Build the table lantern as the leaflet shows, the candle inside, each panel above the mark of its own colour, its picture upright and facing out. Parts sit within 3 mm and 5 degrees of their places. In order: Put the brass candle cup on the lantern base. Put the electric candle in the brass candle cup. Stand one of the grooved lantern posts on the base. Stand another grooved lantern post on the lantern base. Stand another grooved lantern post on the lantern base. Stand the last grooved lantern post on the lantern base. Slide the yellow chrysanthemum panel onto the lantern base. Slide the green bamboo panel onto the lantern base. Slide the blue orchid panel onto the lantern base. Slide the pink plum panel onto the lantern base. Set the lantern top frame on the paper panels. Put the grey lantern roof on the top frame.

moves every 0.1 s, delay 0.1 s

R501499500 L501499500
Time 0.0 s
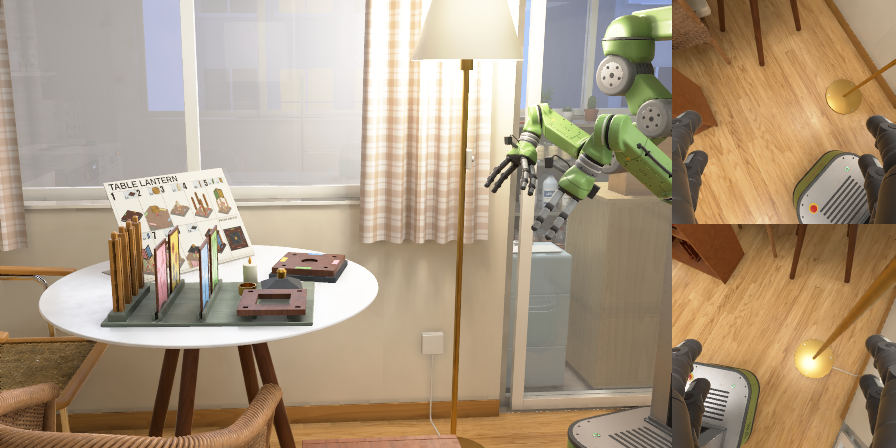C512 R632587785458584465447508584126t518426647i518574647m482574647r482426647e698558746 L624587656455586524543497590126t518574647i518426647m482426647r482574647e717573650

L501500499
L500500497499499501500
L499502494498497501500
L497503490496494502500
L495505485494492502500
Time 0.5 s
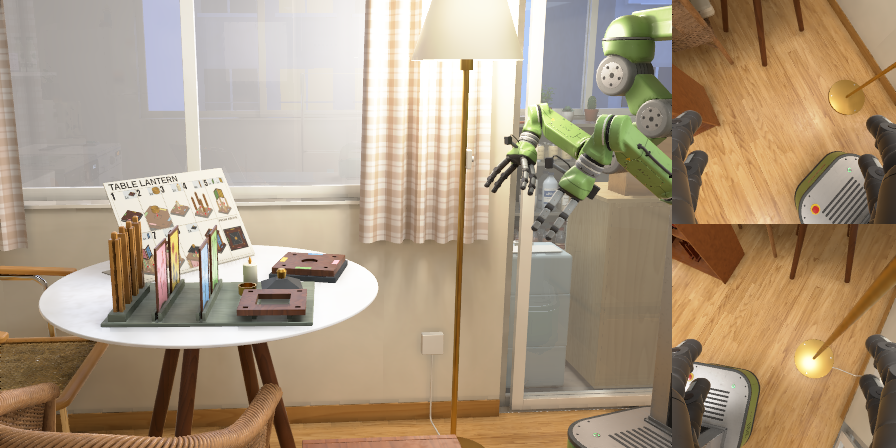C512 R632587786458584465447508584126t518426647i518574647m482574647r482426647e698558746 L623587654455586522541498591126t518574647i518426647m482426647r482574647e717573650

L494505481493491503500
L493505476491489505500
L493504472489487507500
L493502469488485508500
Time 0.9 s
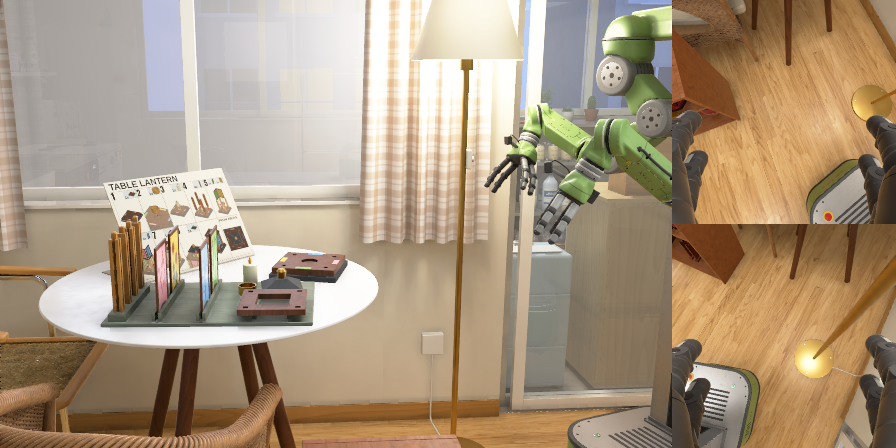C512 R632587786458584465447508584126t518426647i518574647m482574647r482426647e698558746 L620589646449586508529509595126t518574647i518426647m482426647r482574647e718574651

L492499466487485510500
L492495465486484512500
L492491464485484514500
L493484465484485517500
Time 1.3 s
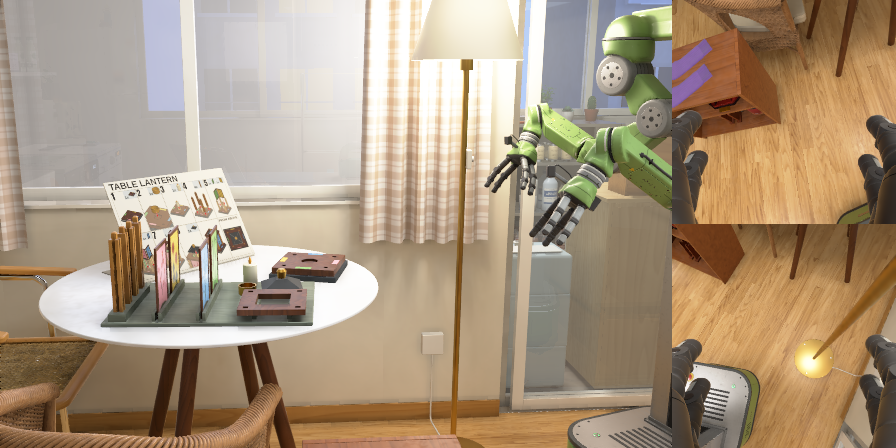C512 R632587786458584465447508584126t518426647i518574647m482574647r482426647e698558746 L616589632439577481506528596126t518574647i518426647m482426647r482574647e722577651

L494478467483487519500
L494470471483488522500e516504502
L494463477482491525500e516503502
L494455485483494527500e516503502
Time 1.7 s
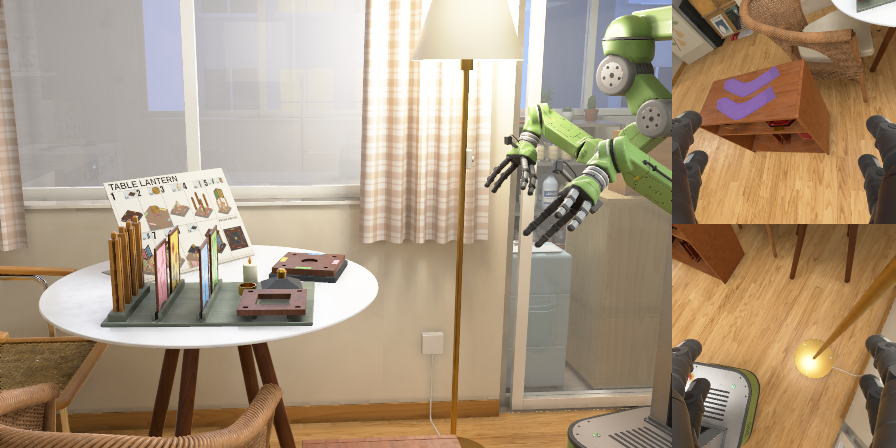C512 R632587785458584465447508584126t518426647i518574647m482574647r482426647e698558746 L612580618429553454479546586126t518574647i518426647m482426647r482574647e727579652

L494447494484498530500
L492439504485502532500
L491435514487507534500
L491432524489513534500e501502500
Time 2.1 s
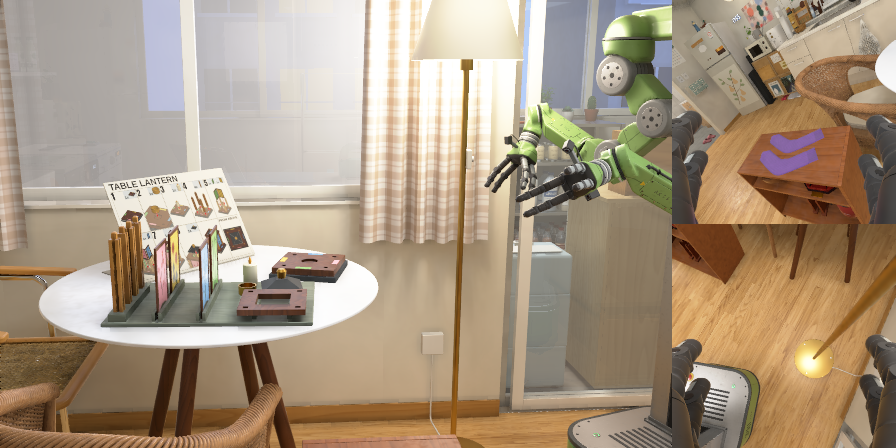C512 R632587786458584465447508584126t518426647i518574647m482574647r482426647e698558746 L609558614418510443455551574126t518574647i518426647m482426647r482574647e731581653

L492432534490518533500e498499500
L493436542492522529500e493498500
L494443548493526525500e490499499
L495451552494529520500
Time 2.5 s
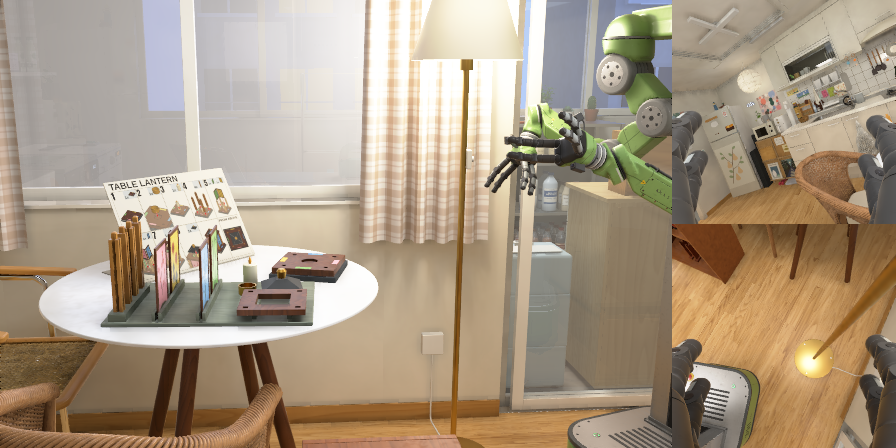C512 R632587785458584465447508584126t518426647i518574647m482574647r482426647e698558746 L605530627413466464452539578126t518574647i518426647m482426647r482574647e730581653

L495462555494532514500
L496473555494532507500e485496498
L497486553494532500500e485496498
L495499552494531493500e484496498
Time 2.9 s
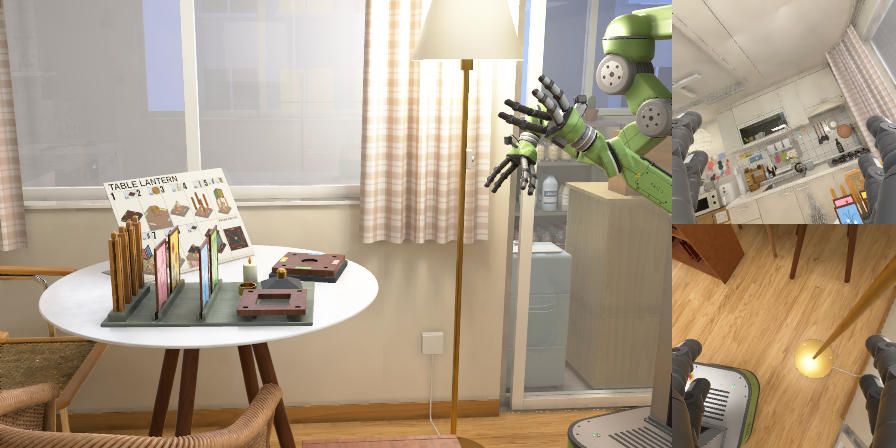C512 R632587786458584465447508584126t518426647i518574647m482574647r482426647e698558746 L603513650416446502479538590126t518574647i518426647m482426647r482574647e725580652

Re500500500 L494507547494528488500e485494498
L494517539494524483500
L493525530495520478500e484494497
L493530521495516475500e483496497
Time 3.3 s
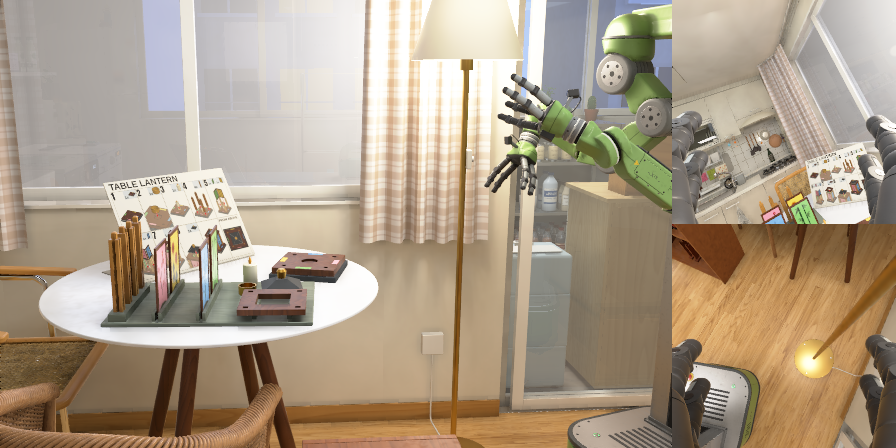C512 R632587785458584465447508584126t518426647i518574647m482574647r482426647e698558746 L600516671416461539520544588126t518574647i518426647m482426647r482574647e720577652

L493533512496511473500
L494535503497506472500
L495535495497502472500e487492497
L496534489497498472500e486494497
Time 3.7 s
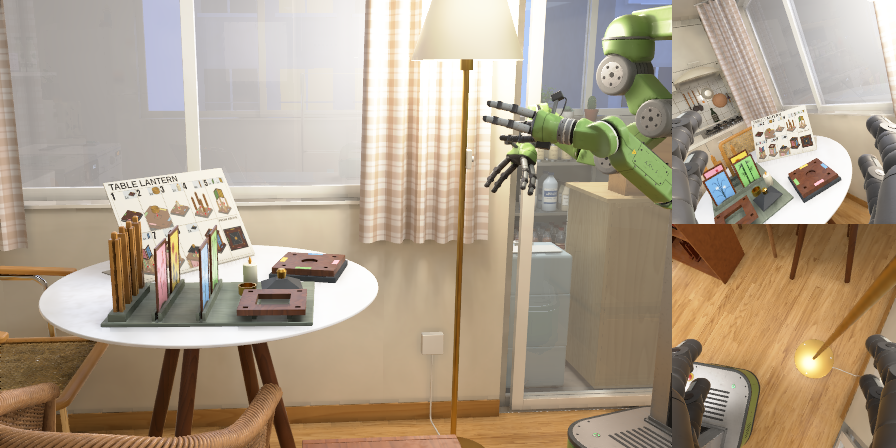C512 R632587785458584465447508584126t518426647i518574647m482574647r482426647e698558746 L596531677416494554549535580126t518574647i518426647m482426647r482574647e714575651

L498532483498494473500e487495497
L499529479499491475500e488494497
L501526476499489476500
L502522474499488478500
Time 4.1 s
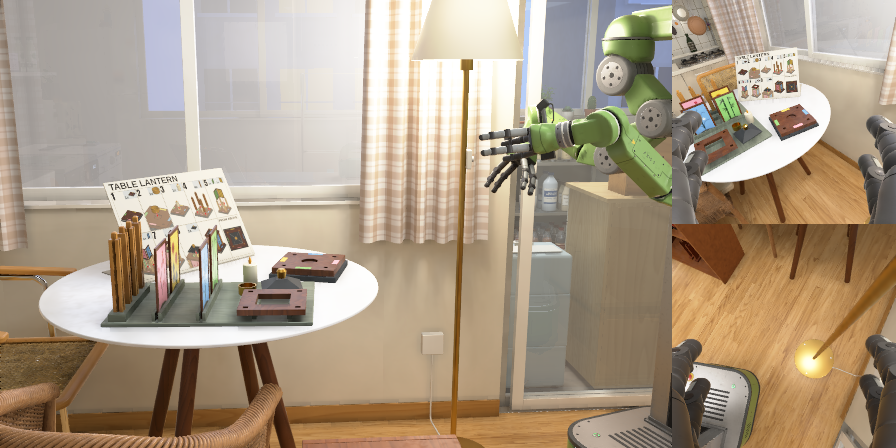C512 R632587786458584465447508584126t518426647i518574647m482574647r482426647e698558746 L595546671417527548553517583126t518574647i518426647m482426647r482574647e710573649

L504520473499487481500
L505516474499487484500e493495498
L506513476499487486500e493496498
L505510478499488488500e492496499
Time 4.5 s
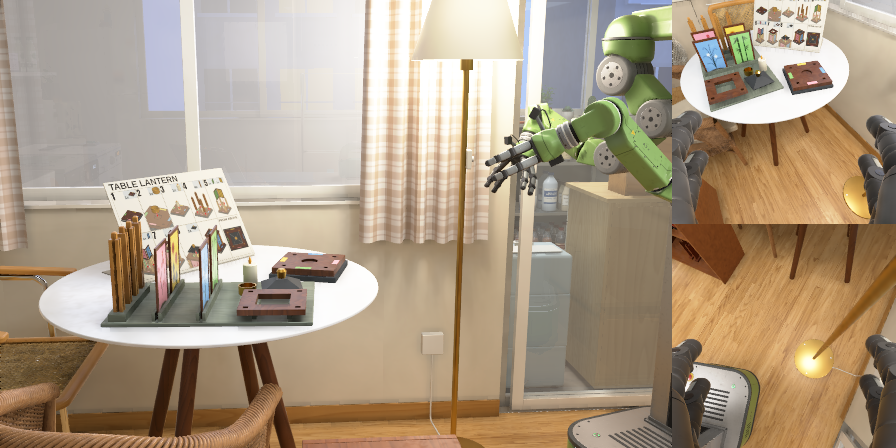C512 R632587786458584465447508584126t518426647i518574647m482574647r482426647e698558746 L596555660420550533541504591126t518574647i518426647m482426647r482574647e707570648

L505508481499490490500e494497499
L505506484499491493500e495497499
L505504487499493495500e497498499
L504502492499495496500
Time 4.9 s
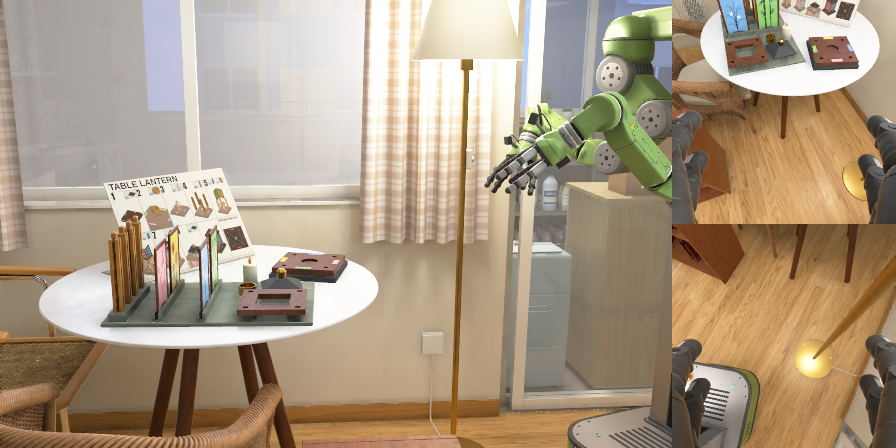C512 R632587785458584465447508584126t518426647i518574647m482574647r482426647e698559746 L598559651424562521527500596126t518574647i518426647m482426647r482574647e705569648

L503500495
hold
hold
L501500500
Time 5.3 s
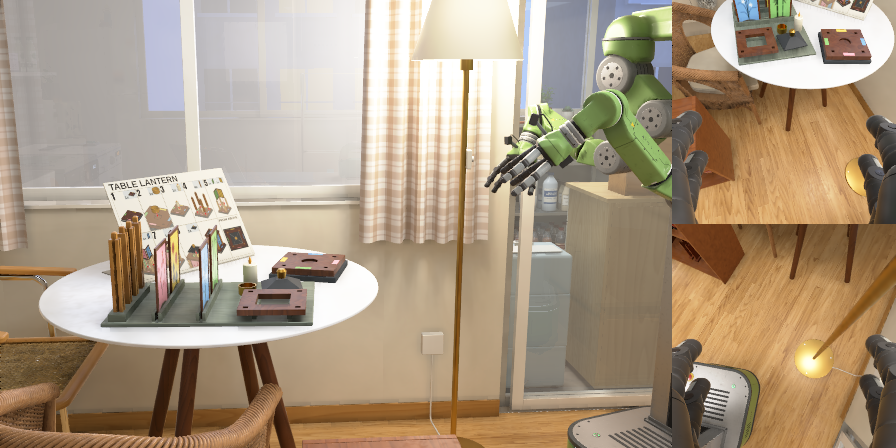C512 R632587786458584465447508584126t518426647i518574647m482574647r482426647e698559746 L598560648425564517523500597126t518574647i518426647m482426647r482574647e704568648

hold
hold
hold
L502499500
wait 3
R506507497501499500500
R512516495502497499500
R520527491503495499500
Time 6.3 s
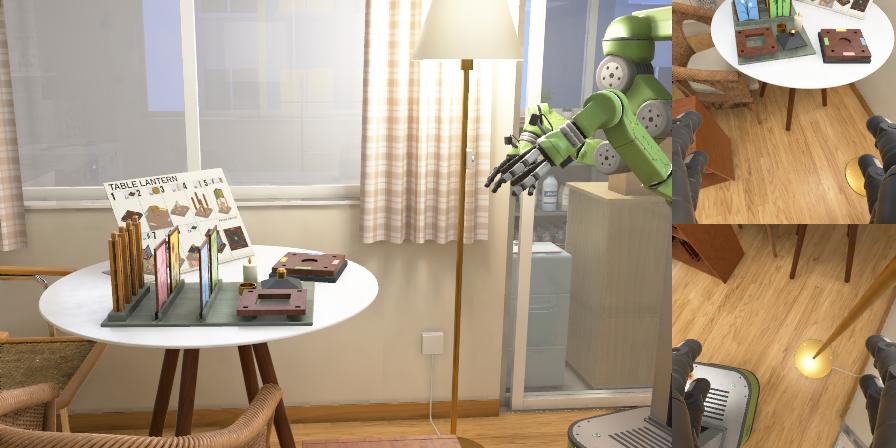C512 R633588785458584465446508584126t518426647i518574647m482574647r482426647e698559745 L599560649426564517523500597126t518574647i518426647m482426647r482574647e704568648

R525534489504494499500
R530541486505492498500
R531545486505491497500
R531548487505491497500
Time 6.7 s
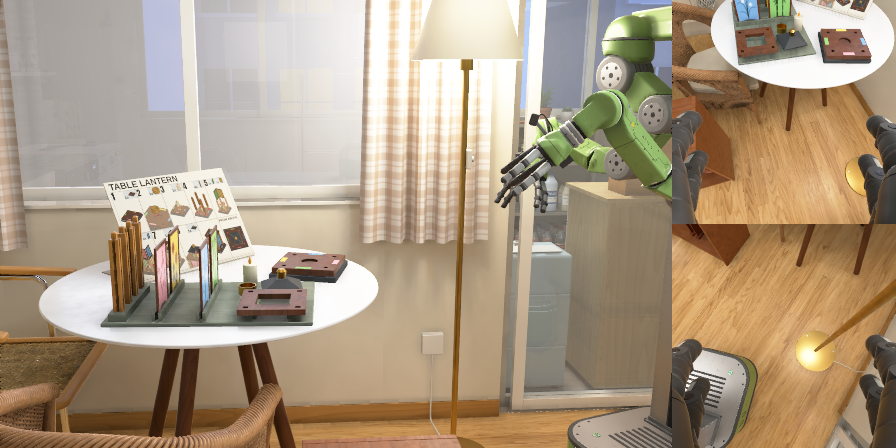C512 R642601781462586466439505579126t518426647i518574647m482574647r482426647e703562737 L599560649426564517523500597126t518574647i518426647m482426647r482574647e704568648

R530549489505492497500
R529549493506491497500
R527550497506491496500
R525549500506491496500
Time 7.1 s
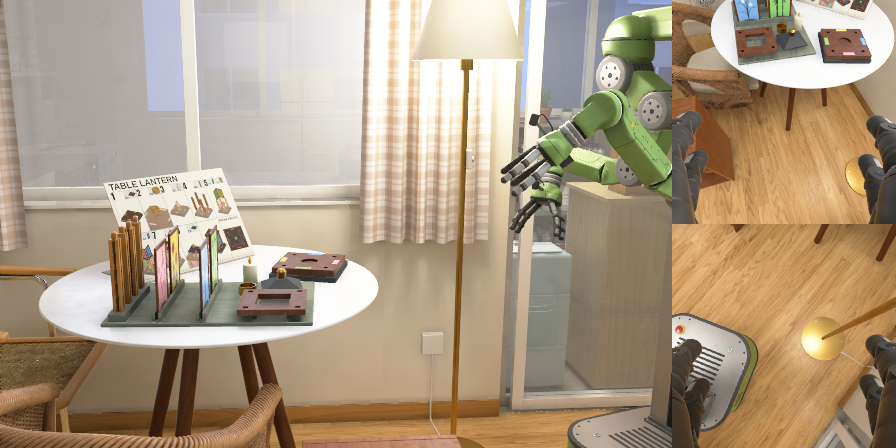C512 R655622777470590468430502571126t518426647i518574647m482574647r482426647e707565727 L599560648426564517523500597126t518574647i518426647m482426647r482574647e704568648

R522544501506492497500
R518534500505494497500
R513524500504496498500
R507512500502498499500
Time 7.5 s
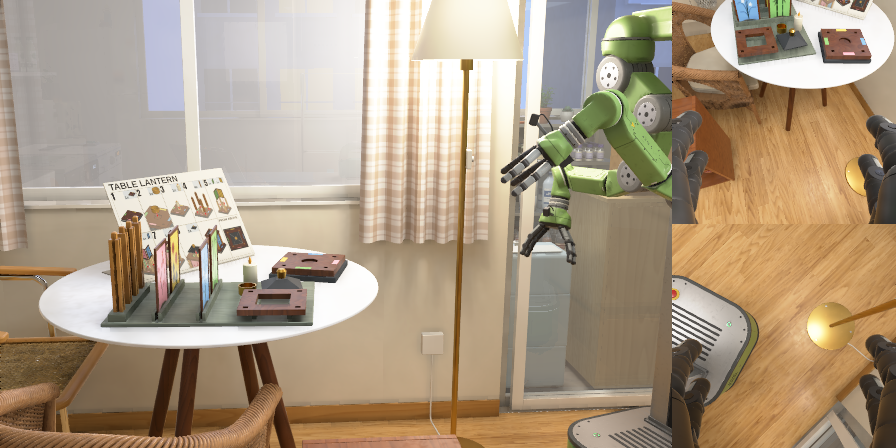C512 R664640777477593472422500563126t518426647i518574647m482574647r482426647e707568724 L599560649426564517523500597126t518574647i518426647m482426647r482574647e704568648

hold
Re501517499
hold
hold
hold
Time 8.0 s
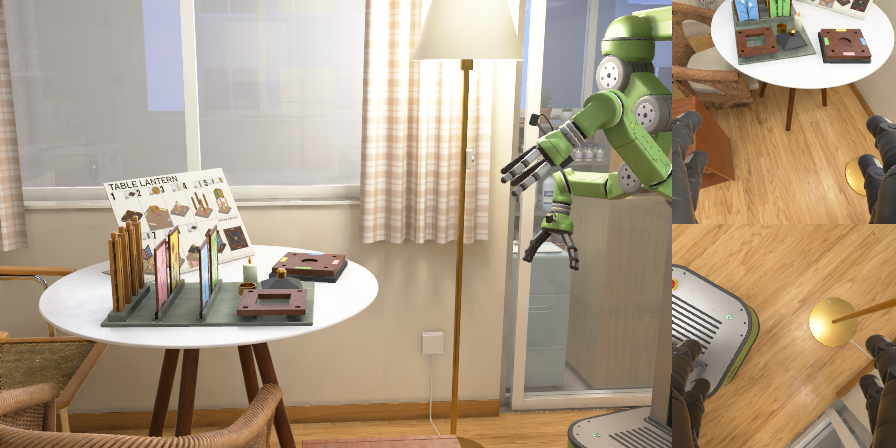C512 R665643777479594473421500561126t518426647i518574647m482574647r482426647e707569724 L599560649425564517523500597126t518574647i518426647m482426647r482574647e704568648

hold
R501499501
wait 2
R501500500
hold
R501497500 L501497500
R501490500e500491500 L501490500e500491500
R501482500e500482500 L502481500e500482500
R501477500e500477501 L502476500e500477500
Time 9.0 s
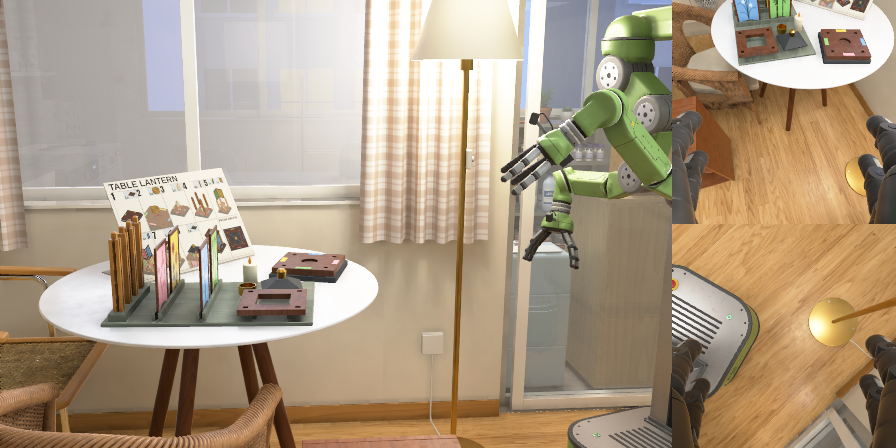C512 R666642777479594473421500561126t518426647i518574647m482574647r482426647e707568724 L599559648426565517523500597126t518574647i518426647m482426647r482574647e704567648

R501477500e500478500 L502477500e500478500
R501481500e500480501 L501481500e501480500
R501489500e500487501 L501489500e501488500
hold
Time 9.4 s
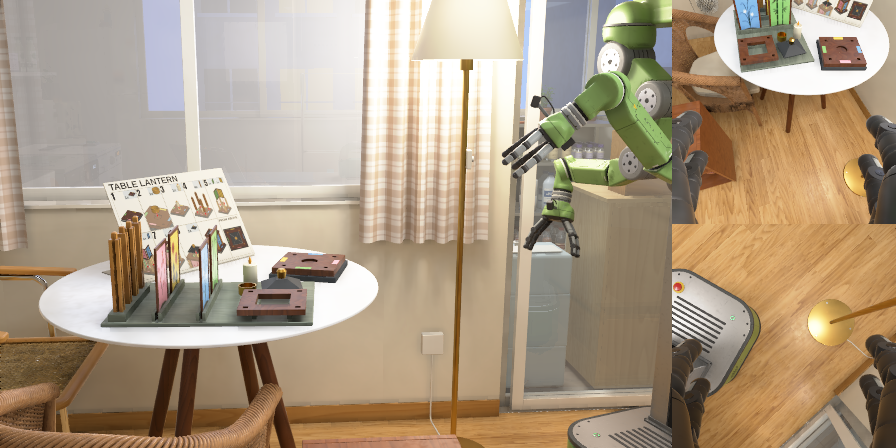C512 R666633777479594473421500561126t518426647i518574647m482574647r482426647e707559724 L599550648425564517523500597126t518574647i518426647m482426647r482574647e704558648

hold
hold
hold
R501500500
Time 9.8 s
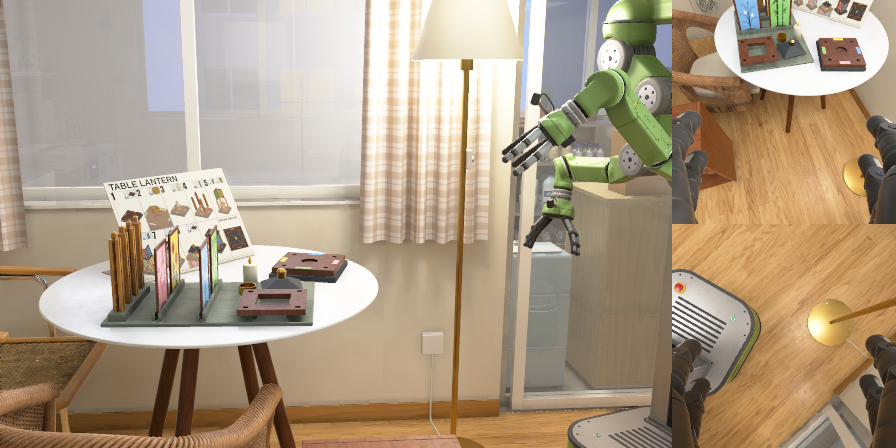C512 R666632777479594473421500561126t518426647i518574647m482574647r482426647e707557724 L599549648426564517523500597126t518574647i518426647m482426647r482574647e704557648

B502500499
L501499501 B505501497
B510503495
B515504492
B521505489
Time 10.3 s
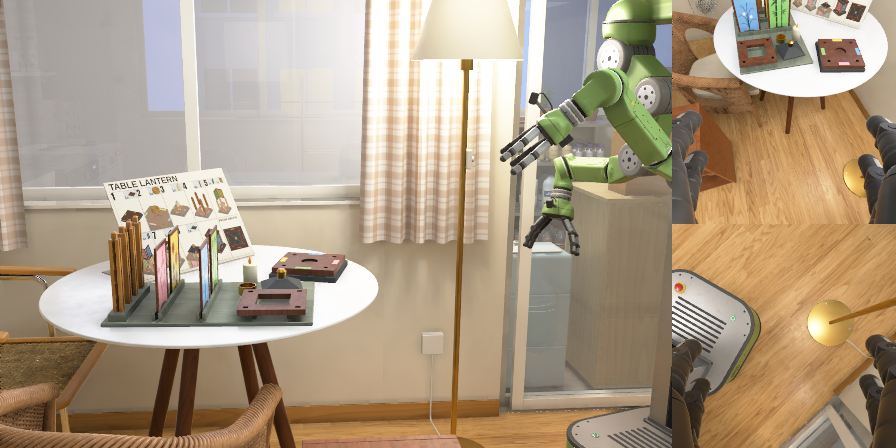C512 R665632776478594473421500562126t518426647i518574647m482574647r482426647e705557723 L597548649425564518523501597126t518574647i518426647m482426647r482574647e702557647

B526506486
B531508484
B535509481
B539510479
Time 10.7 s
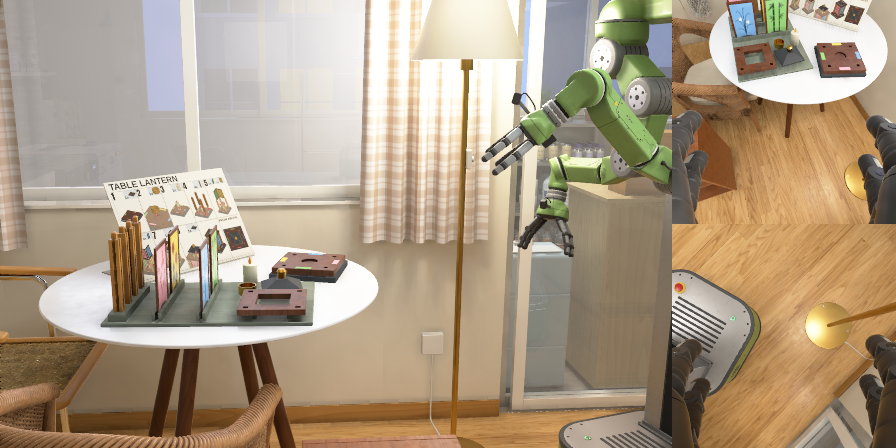C512 R659632773478594474424500565126t518426647i518574647m482574647r482426647e697557718 L586549648426564520527500596126t518574647i518426647m482426647r482574647e691557642

B543510476
B547511474
B551512472
B554513471
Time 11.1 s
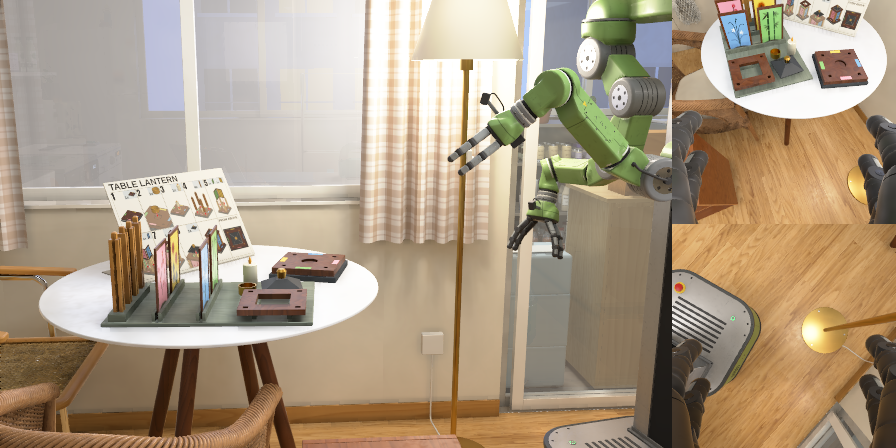C512 R649632768476594475428500570126t518426647i518574647m482574647r482426647e684557711 L568548648428564525533500594126t518574647i518426647m482426647r482574647e672557635

B557513470
B560513468
B562514467
B564515466
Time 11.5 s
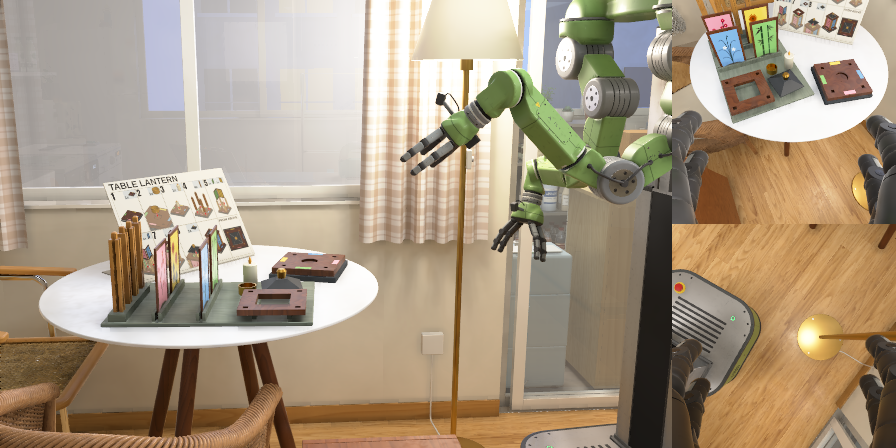C512 R634632762474594478435500576126t518426647i518574647m482574647r482426647e664557702 L543549649430564532541500591126t518574647i518426647m482426647r482574647e646557628

B565515465
B567515464
B568515464
B568515464
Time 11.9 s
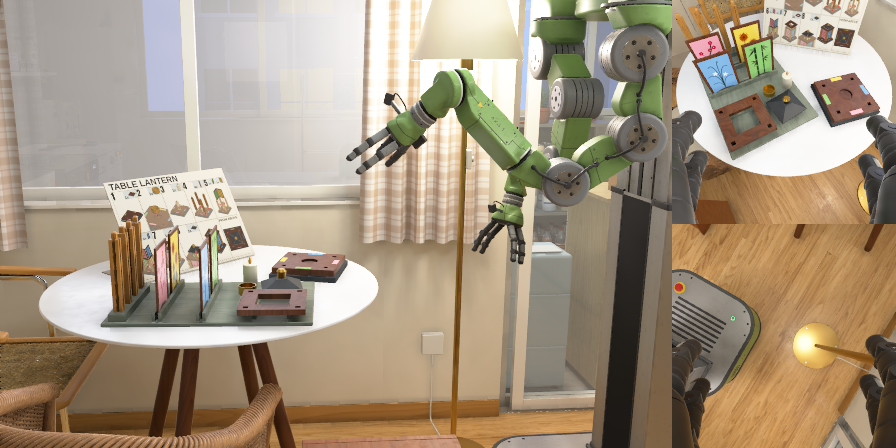C512 R617632757472594480443500582126t518426647i518574647m482574647r482426647e641557694 L515549654434564538550500586126t518574647i518426647m482426647r482574647e616557622

B568515463
B567515463
B566515464
B565515465
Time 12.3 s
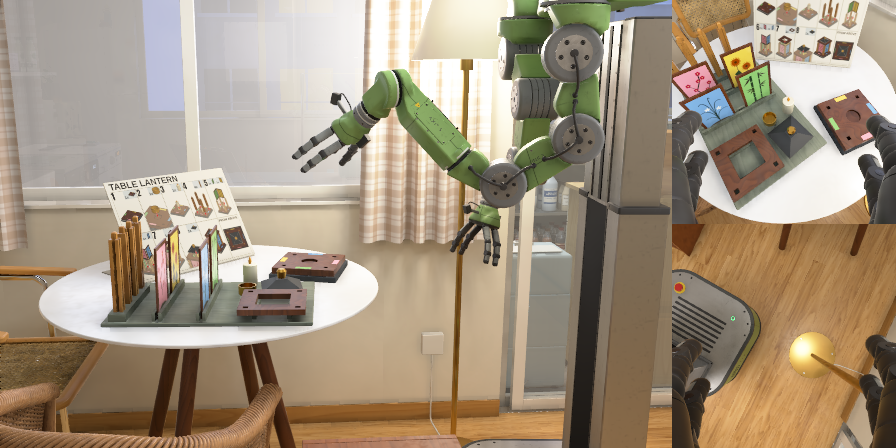C512 R599632754470594484451500587126t518426647i518574647m482574647r482426647e616557689 L487549662438564545559500581126t518574647i518426647m482426647r482574647e584557620

B563515466
B561514468
B560513469
B557513470
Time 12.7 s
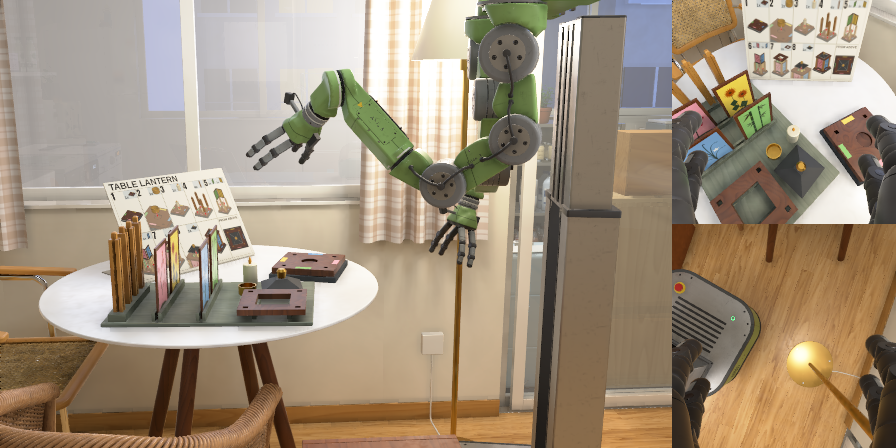C512 R581632752468594487460500592126t518426647i518574647m482574647r482426647e592557686 L461549672443564551567500574126t518574647i518426647m482426647r482574647e553557620

B553512471
B550512473
B546511475
B542510477
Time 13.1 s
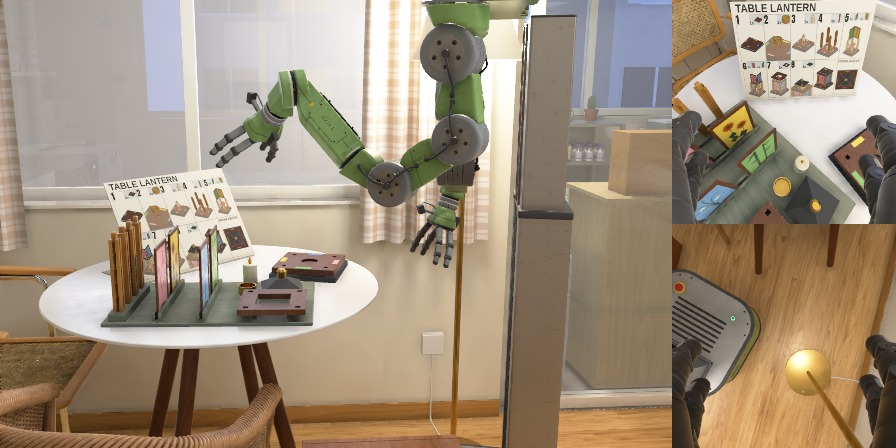C512 R566632752468594489468500595126t518426647i518574647m482574647r482426647e572557685 L440549682448565556573500569126t518574647i518426647m482426647r482574647e527557624

B538509479
B534508482
B529507485
B524506487
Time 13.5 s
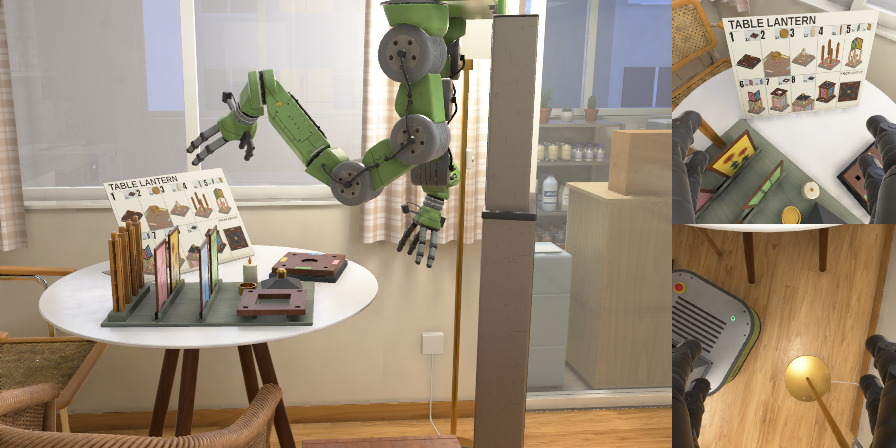C512 R556632753467594491474500597126t518426647i518574647m482574647r482426647e557557686 L425549691451564559577500564126t518574647i518426647m482426647r482574647e509557627

B519505489
B514504492
B509502495
hold
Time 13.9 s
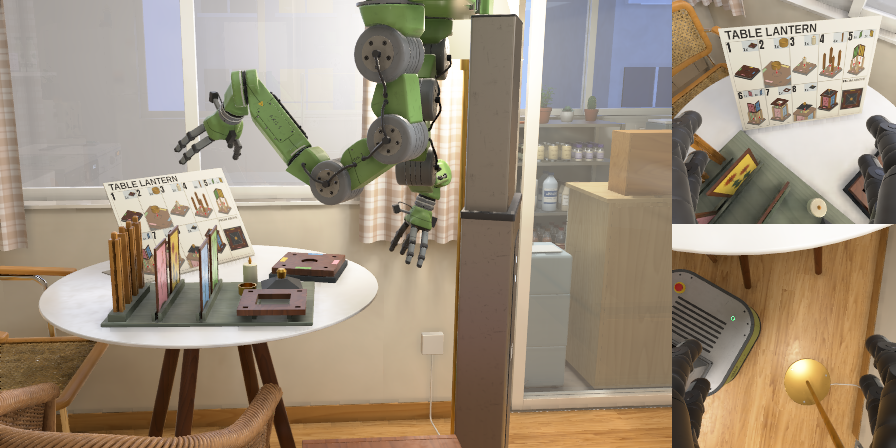C512 R550632754467594492477500597126t518426647i518574647m482574647r482426647e549557687 L418549696453565560579500561126t518574647i518426647m482426647r482574647e500557629

hold
hold
L505506497500498500500t500495500i500505500m500505500r500495500
L509516494499496499500t500489500i500511500m500511500r500489500
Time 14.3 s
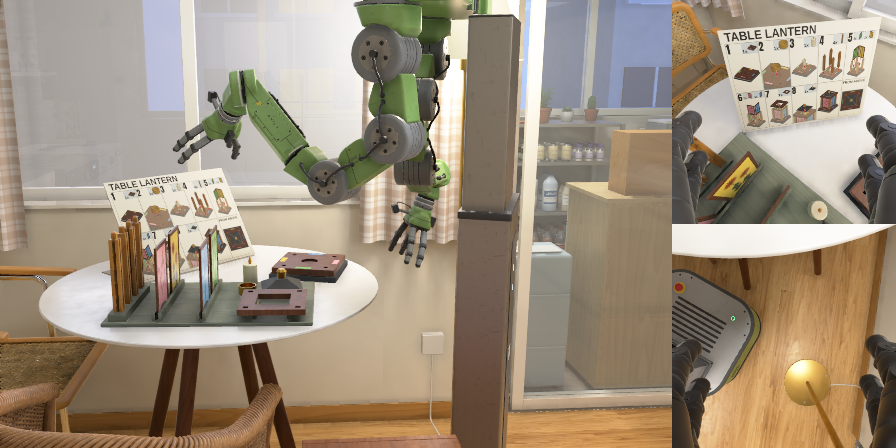C512 R550632754466594492477500597126t518426647i518574647m482574647r482426647e548557687 L417549697453564560579500561126t518574647i518426647m482426647r482574647e498557630

L515528491498494498500t500488500i500512500m500512500r500488500
L519536489498492498500t500490500i500511500m500511500r500489500
L524543487497490498500t500493500i500511500m500511500r500489500
L526547485497489497500t500495500i500511500m500511500r500489500
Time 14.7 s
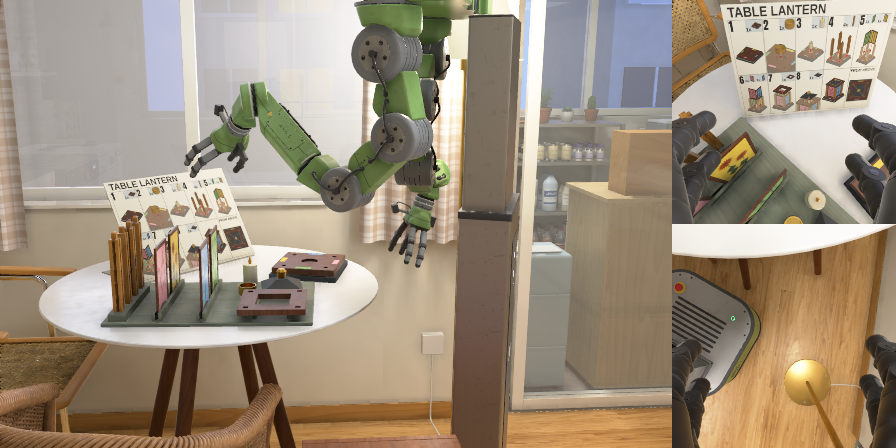C512 R550632754467594492477500597126t518426647i518574647m482574647r482426647e549557687 L422559694450567555574500567106t518561647i518439647m482439647r482561647e507562626

L527548485497489497500t500495500i500511500m500511500r500489500
L526548485497489497500t500494500i500511500m500511500r500489500
L524549487498490497500t500493500i500511500m500511500r500489500
L520551488498492497500t500492500i500511500m500511500r500489500
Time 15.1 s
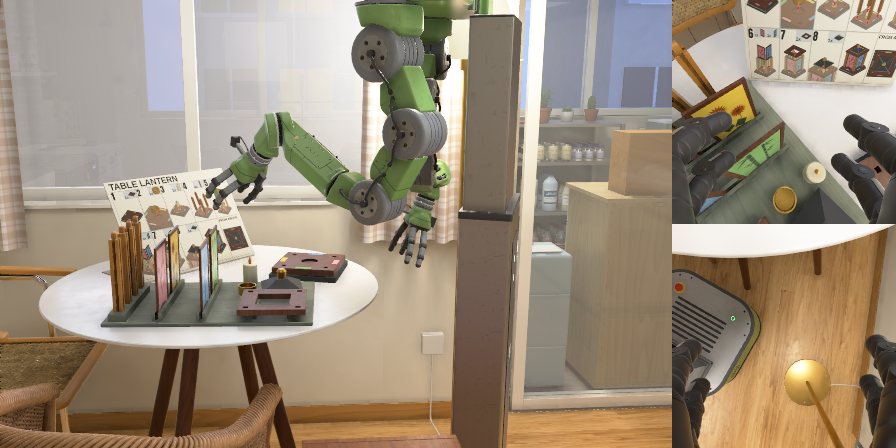C512 R550632754466594492477500597126t518426647i518574647m482574647r482426647e549557687 L433579687445571544562500578087t518554647i518452647m482452647r482548647e522567617

L515553491499494498500t500491500i500505500m500505500r500495500
L511554493499495499500t500491500i500505500m500505500r500495500
L508553495499497499500t500491500i500504500m500504500r500496500
L505548497t500496500
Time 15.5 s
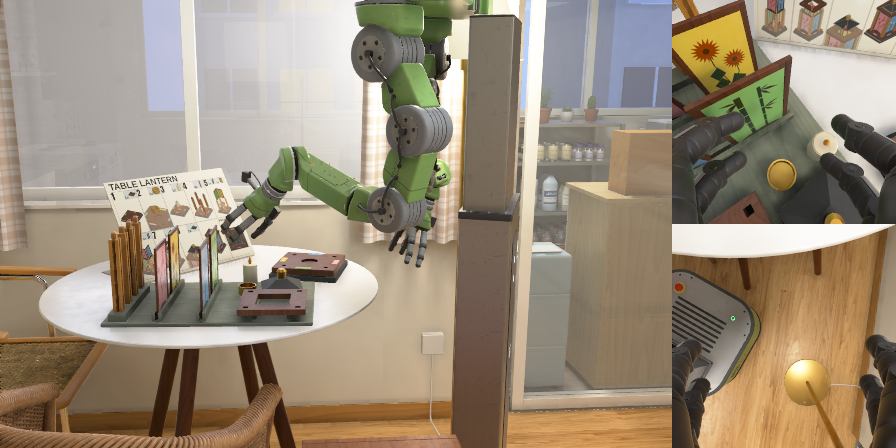C512 R550632754466594492477500597126t518426647i518574647m482574647r482426647e549557687 L439601683443574537554500584067t518544647i518460647m482461647r482539647e531569609

L503537499500499500500t500493499i500513498m500513498r500486498
L502526499t500498500i500501500m500501500r500499500
L501513500t500492498i500509498m500509498r500491498
Lt500499500i500495500m500495500r500505500
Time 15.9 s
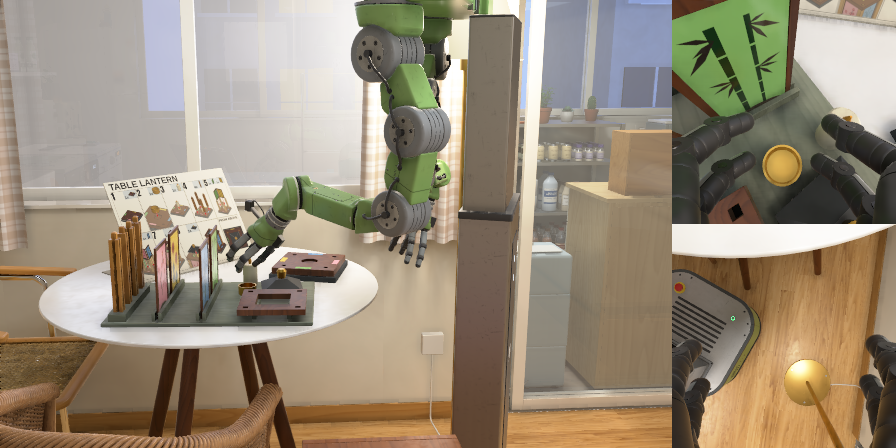C512 R550632754466594492477500597126t518426647i518574647m482574647r482426647e549557687 L440617683443574535553500585051t518536646i518469646m482469646r482530646e532570608

Li500496500m500496500r500504500
Lr500506501
hold
hold
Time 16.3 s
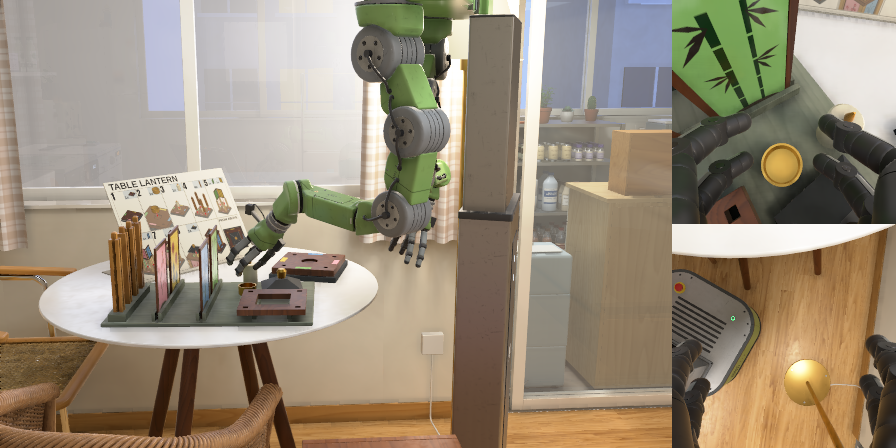C512 R550632754466594492477500597126t518426647i518574647m482574647r482426647e549557687 L440618683443574535553500585054t518535646i518465646m482465646r482535646e532570608

hold
L499500500
hold
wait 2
L500507500499500498500
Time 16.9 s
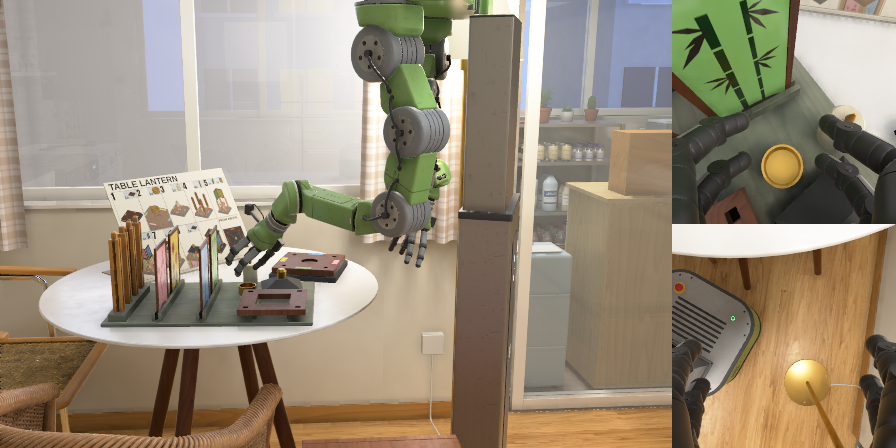C512 R550632754466594492477500597126t518426647i518574647m482574647r482426647e549557687 L440618683443574535553500585054t518535646i518465646m482465646r482535647e532570608

L500515500498499497500
L500522499498499497500
L500523500499499497500
L500519499
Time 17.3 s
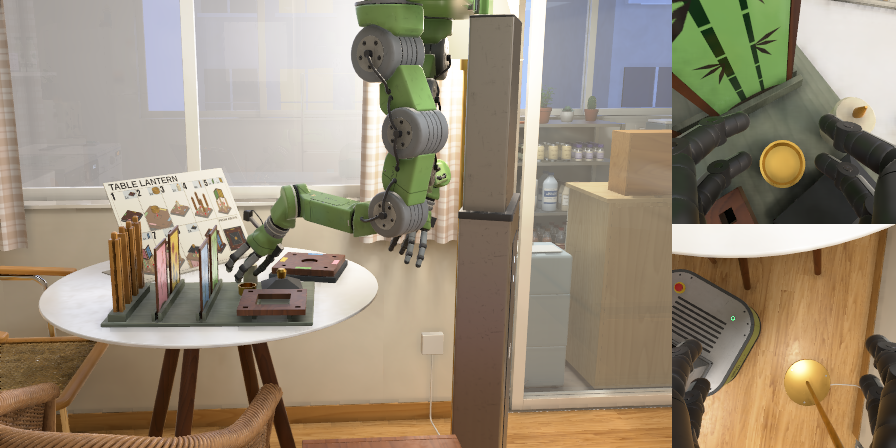C512 R550632754466594492477500597126t518426647i518574647m482574647r482426647e549557687 L440624683445577533552500585054t518535646i518465646m482465646r482535647e531571609

L500512500
hold
L501501500
hold
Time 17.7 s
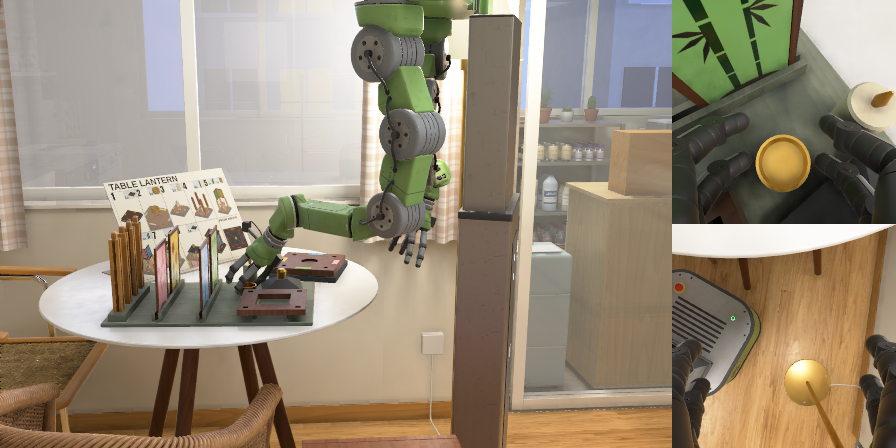C512 R550632754466594492477500597126t518426647i518574647m482574647r482426647e549557687 L440630683446578533552500586054t518535646i518465646m482465646r482535647e530571610

hold
Lm500509500r500491500
hold
hold
Lm500506500r500496500
